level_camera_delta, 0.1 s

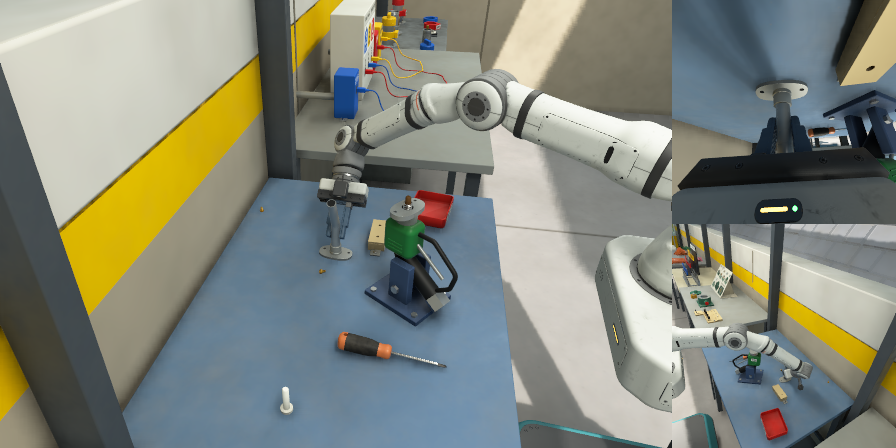R 1 684 1004, -18 71 -69, 97 0 -25, 20. Base. Camera 744, 0 55 84, 100 0 0

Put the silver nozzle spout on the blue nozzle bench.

R501500500500500500520
